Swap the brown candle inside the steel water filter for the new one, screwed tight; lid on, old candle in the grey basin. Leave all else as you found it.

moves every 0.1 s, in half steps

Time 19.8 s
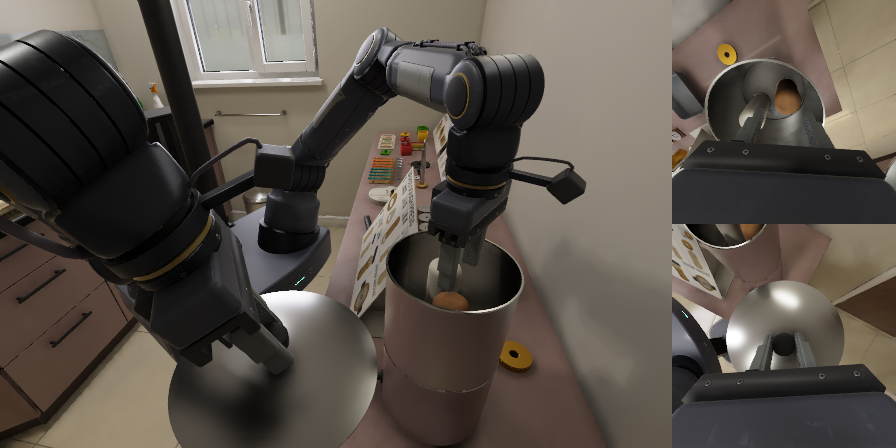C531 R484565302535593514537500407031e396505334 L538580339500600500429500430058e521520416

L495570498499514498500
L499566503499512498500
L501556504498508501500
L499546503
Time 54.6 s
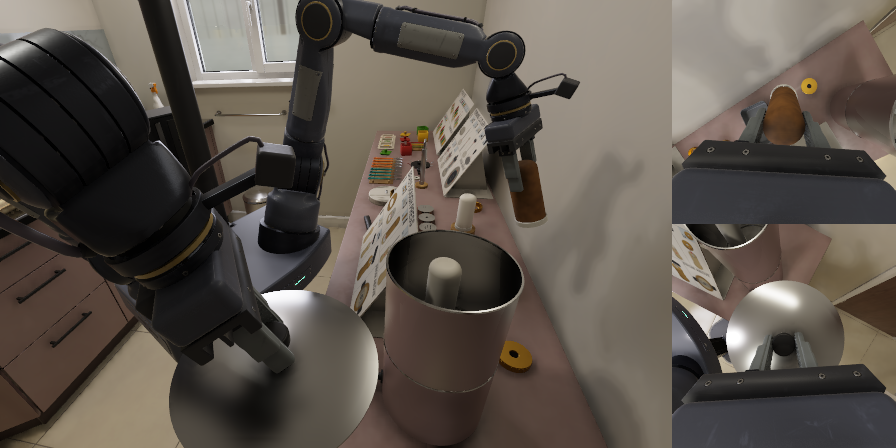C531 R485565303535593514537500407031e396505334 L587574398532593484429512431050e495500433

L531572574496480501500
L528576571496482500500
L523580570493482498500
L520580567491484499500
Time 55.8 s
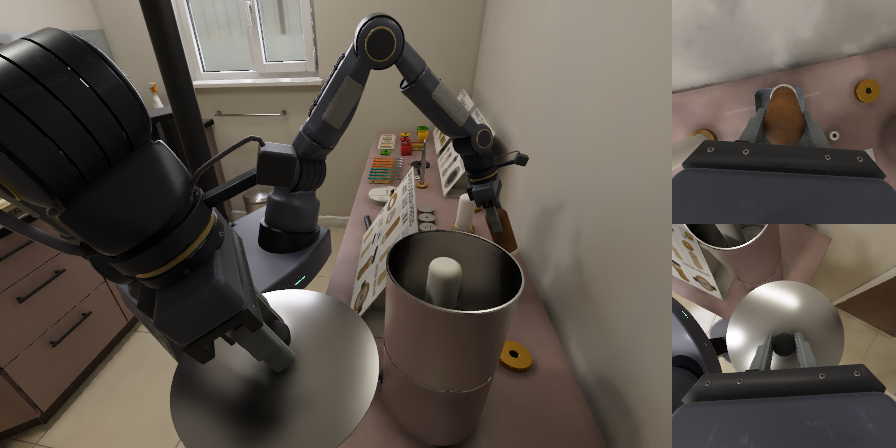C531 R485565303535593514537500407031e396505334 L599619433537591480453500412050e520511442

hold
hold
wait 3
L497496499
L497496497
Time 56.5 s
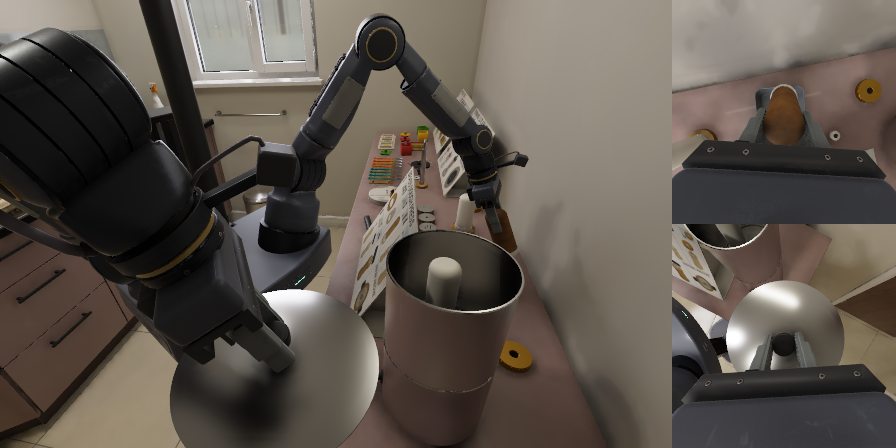C531 R485565303535593514537500407031e396505334 L599619433537591480453500412050e521511442

hold
hold
hold
L496520501500500500506
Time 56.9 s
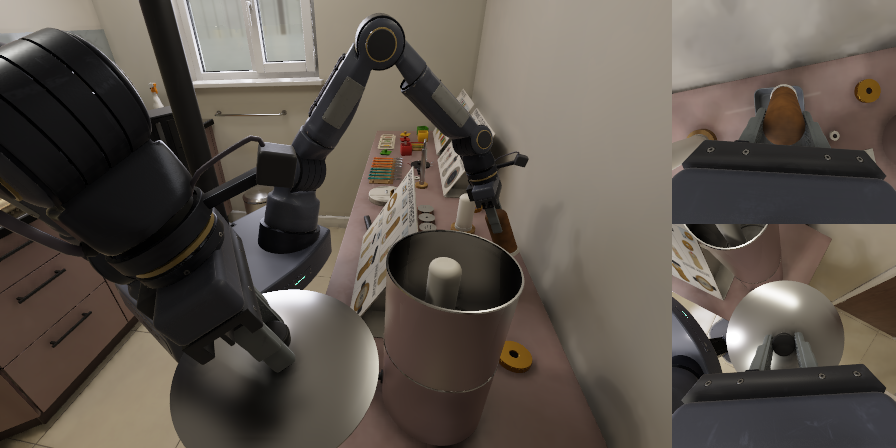C531 R485565303535593514537500407031e396505334 L599620433537591480453500412050e521511442

L494544502
L493564505
L493568505499500498500
L494558502
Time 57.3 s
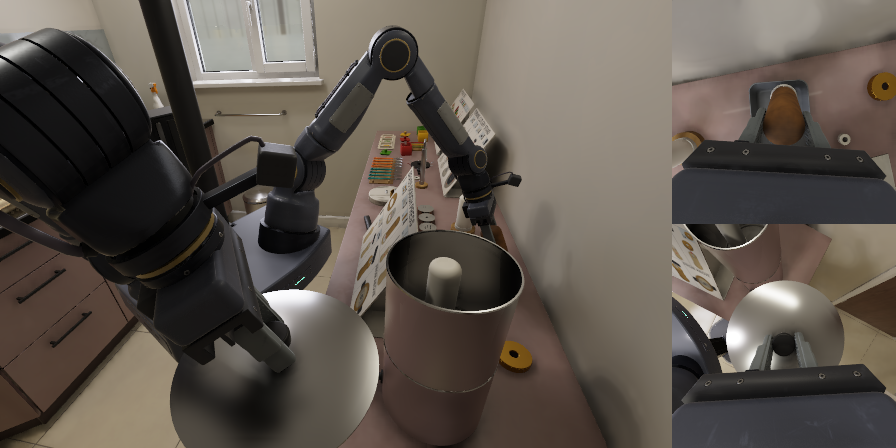C531 R485565303535593514537500407031e396505334 L598634434537591480453500412051e528517444

L494542502
L493528503500500500500
L489520504501500502500
L478516511502500506500
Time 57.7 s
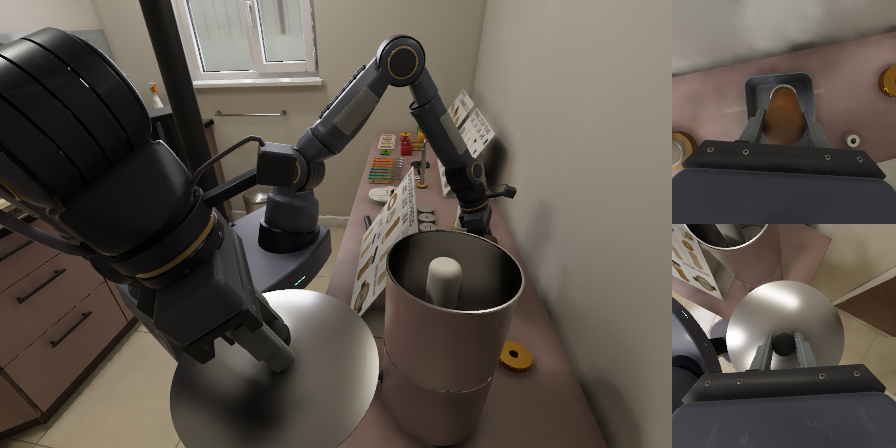C531 R485565303535593514537500407031e396505334 L597640434536591481453500412051e532521446

L468512517505500507500
L463514521506500509500
L466520518504500509500
L473530513504500511500
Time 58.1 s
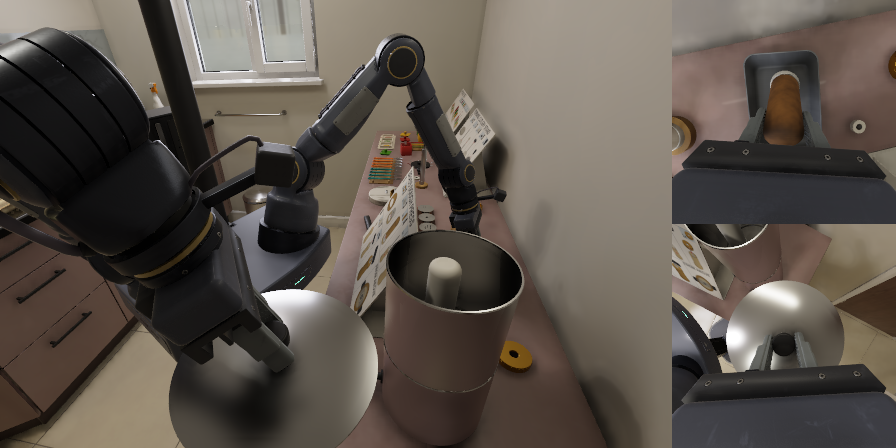C531 R484565303535593514537500407031e396505334 L590643438531594484454500411050e532521446

L480538508504500509500
L486544503504500509500
L493544503
L497538503501500504500
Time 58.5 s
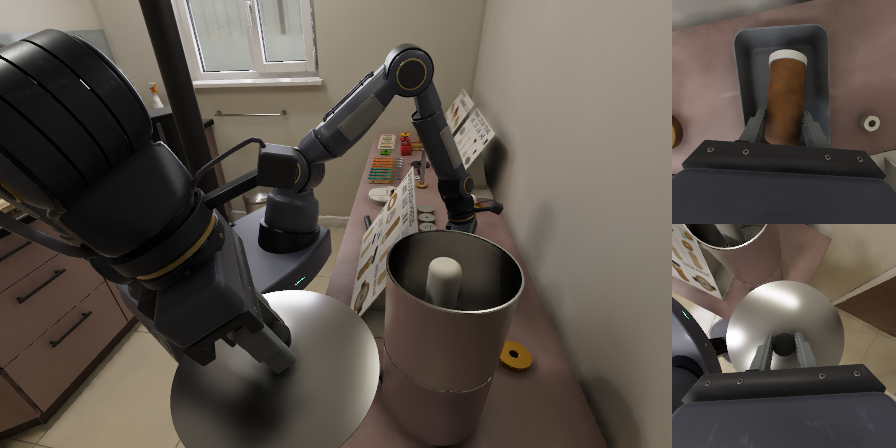C531 R485565303535593514537500407031e396505334 L588652439526595486454500411050e536526444

L499530503501500502513
L498516501
hold
hold
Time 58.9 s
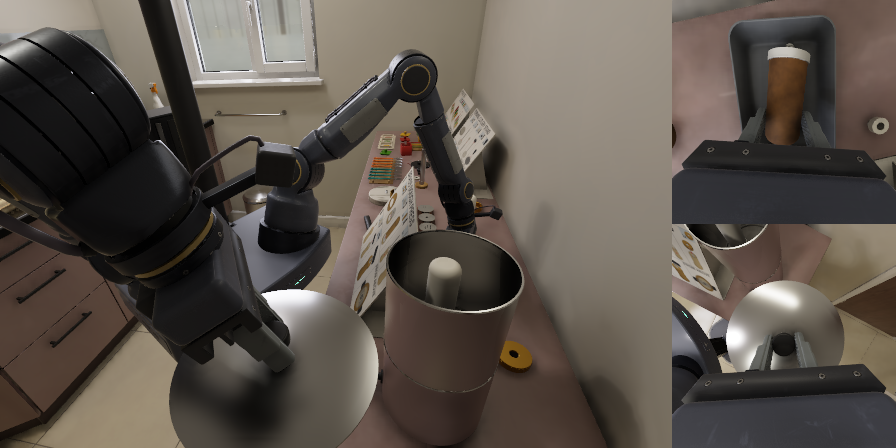C531 R485565303535593514537500407031e396505334 L588655439526596486454500411058e538529445

hold
hold
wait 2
L498476501
L498450501
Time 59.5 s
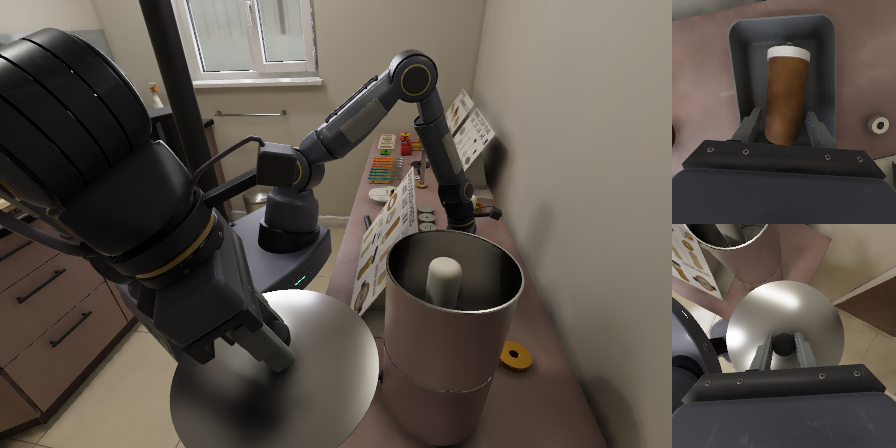C531 R485565303535593514537500407031e396505334 L588654439526596486454500411064e538528444

L497428499
L500420504502500499504
L510418526506500500500
L523420553511498500505
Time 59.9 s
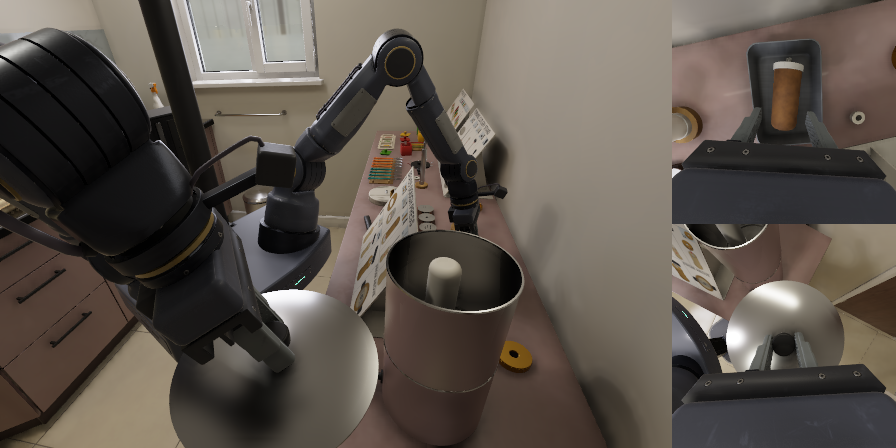C531 R485565303535593514537500407031e396505334 L588640440526596487454501411064e528518440

L533438579515496500500
L538456597517496500507
L534466605514498503500
L528466609511498506500
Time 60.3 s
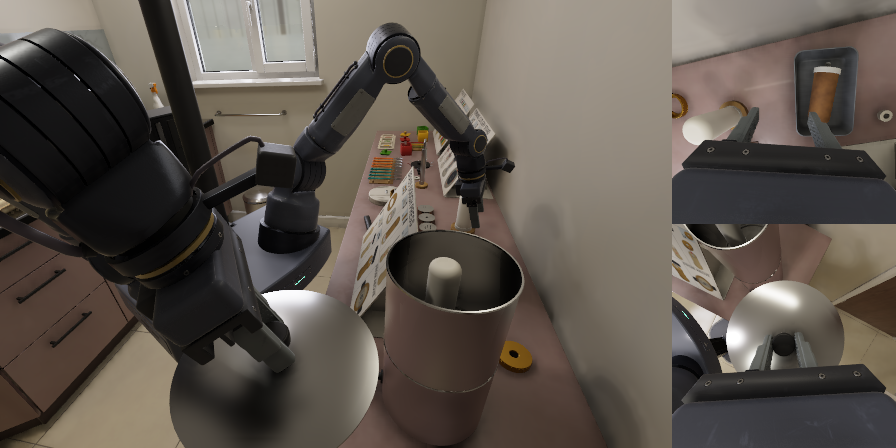C531 R485565303535593514537500407031e396505334 L596627460526597499456511411071e527517440

L521466610507498512500e525518535
L515468604503498518504e531526540
L509472595499498524500e538538537
L503476578498498527500
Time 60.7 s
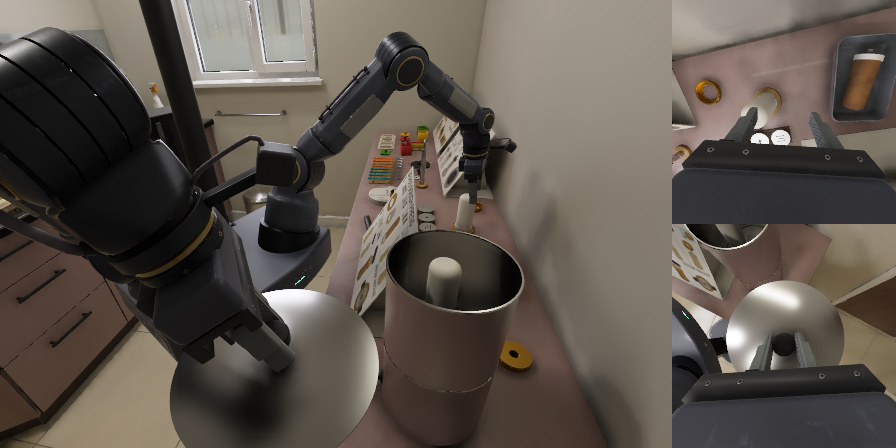C531 R485565303535593514537500407031e396504334 L600621482513599502456507411075e534523447

L498482561496498523500
L496486540498500516500
L497492519
L496496506501500502500
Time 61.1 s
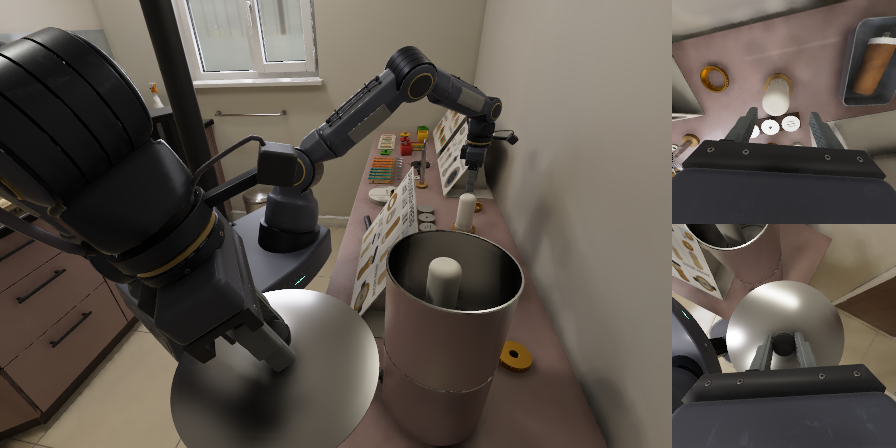C531 R485565303535593514537500407031e396504334 L600618491500600500456500410075e539529452

L498498501
hold
hold
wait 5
L501516513500500500493
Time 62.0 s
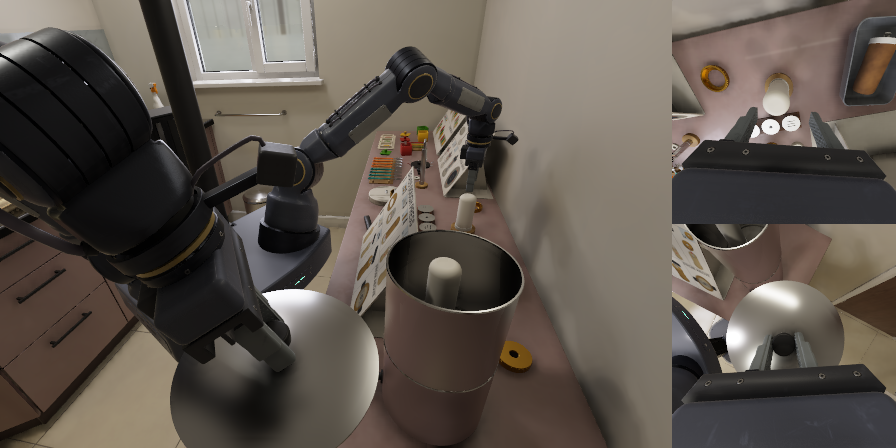C531 R485565303535593514537500407031e396504334 L600618491500600500456500410075e539529452

L504534522
L504550520
L502554510
L499558503
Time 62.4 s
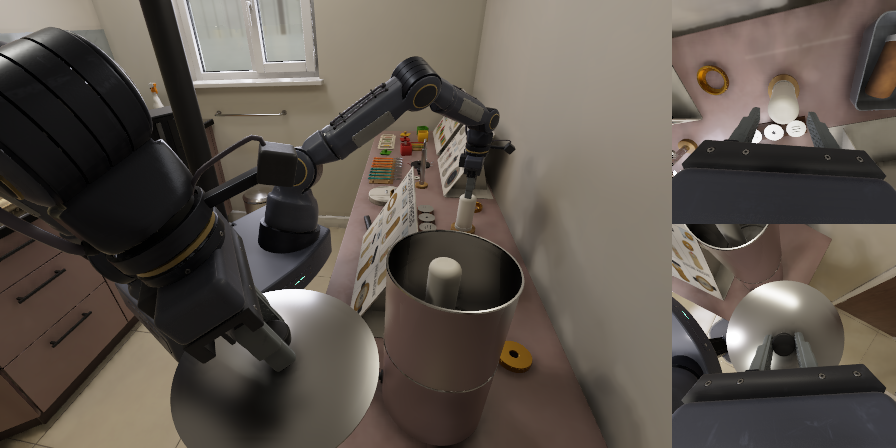C531 R485565303535593514537500407031e396504334 L601627495500600500456500410068e543535454

L496556501
L497548499
L498536501
L496520501
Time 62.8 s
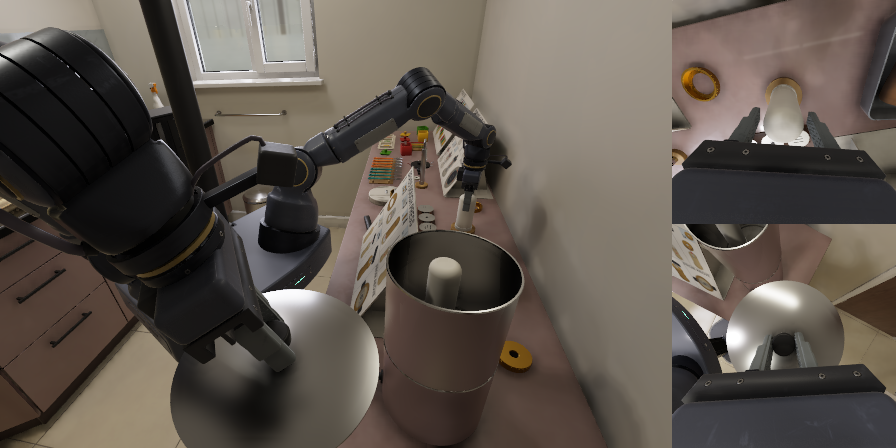C531 R485565303535593514537500407031e396504334 L601638495500600500456500410068e546541455

hold
hold
L499498498500500500460
L499498498500500500460
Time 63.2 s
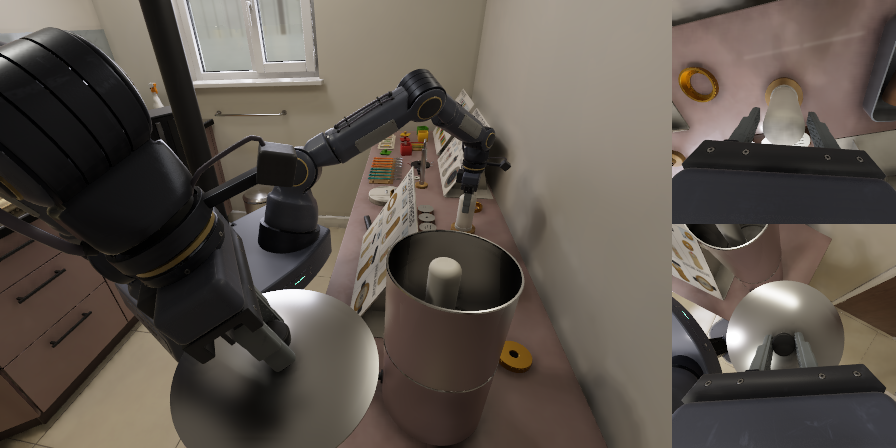C531 R485565303535593514537500407031e396504334 L601639495500600500456500410068e546541455

L498498501500500500460
L496496501500500500460
L498498501500500500460
L498498501500500500490
L498498501500500500490
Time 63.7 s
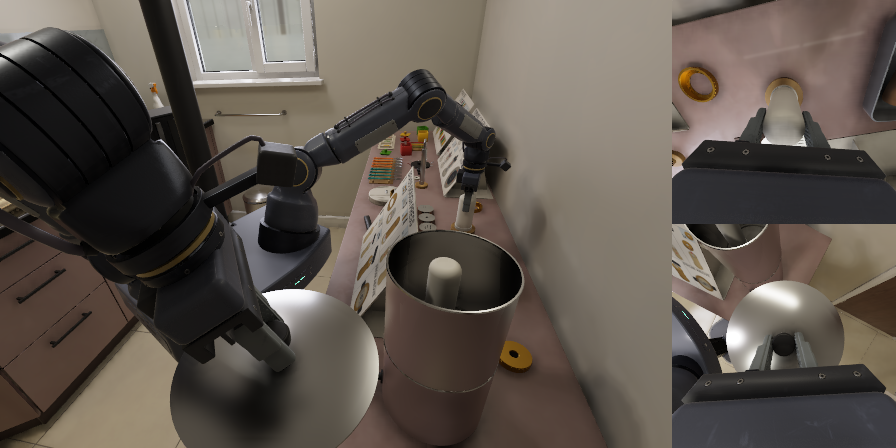C531 R485565303535593514537500407031e396504334 L601639495500600500456500410050e546541455

L498498501499500498490
hold
L498498501500500500500
hold
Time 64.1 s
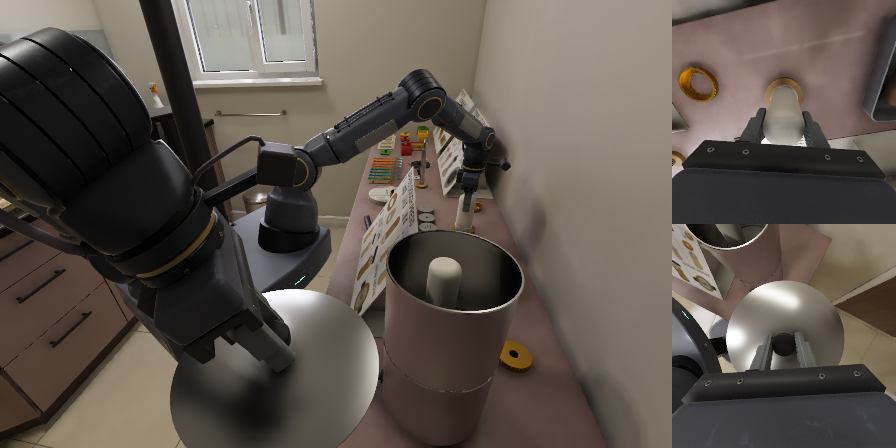C531 R485565303535593514537500407031e396504334 L601639495500600500456500410050e546541455

hold
hold
L497480499
L497460499
L498438501
